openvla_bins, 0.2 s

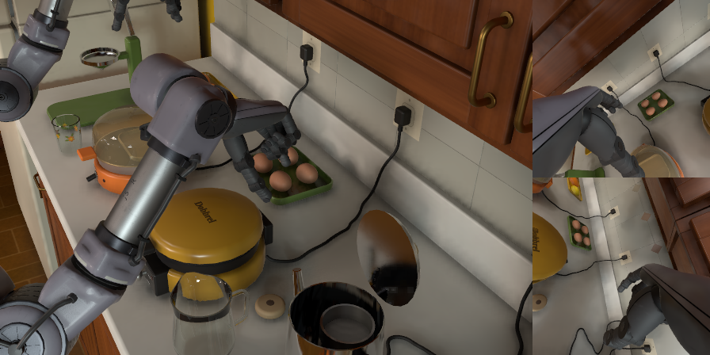R 15 -6 913, 48 79 38, 42 -59 69, 46, tips 15 4 125, 24 88 126, 5 44 74, -11 40 66, -27 38 59. L -223 -296 1226, 0 84 55, -87 27 -41, 96, tips 15 12 123, 26 -105 124, 5 -106 125, -16 -106 122, -40 -102 103. Base. Camera 1711, 0 -84 -54

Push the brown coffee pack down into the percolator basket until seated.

128 128 128 128 128 128 124 128 128 128 128 128 128 128 128 128 128 128 128 128 128 128 128 128 128 128 128 128 255 128 128 128 128 128 128 128 128 128 128 128 128 128 128 128 139 155 122
